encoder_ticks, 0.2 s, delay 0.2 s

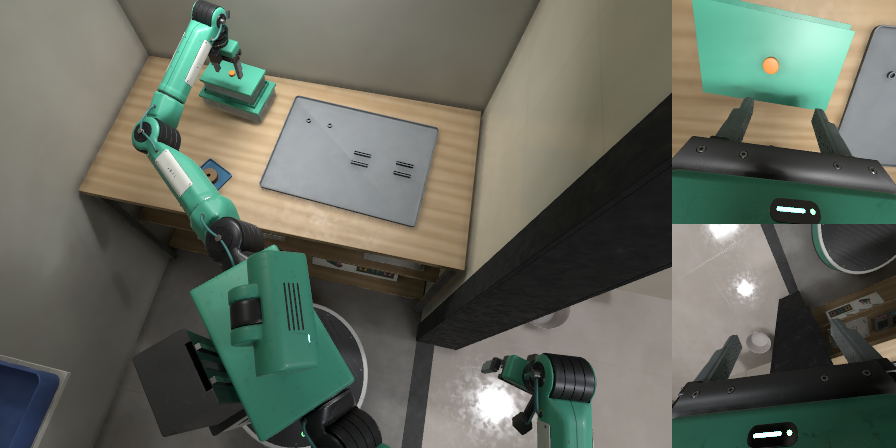R joints 139 66 -115 120 -64 99 -161, 433 -334 1092, 0 0 -100, -53 85 0, 110. L joints 112 101 -90 71 -102 108 5, 308 851 998, 1 1 -100, 60 -80 0, 72. Torso joints 550. Base. Camera 111 -166 2014, 19 34 -92, 85 -52 -1
3626,2804,740,3417,1321,3170,221,110,3325,3198,1024,2858,890,3281,2101,72,550,0,0,2048

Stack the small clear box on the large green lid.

3626,2804,741,3416,1322,3170,221,110,3228,3255,1156,3010,951,3344,2200,80,549,0,0,2048
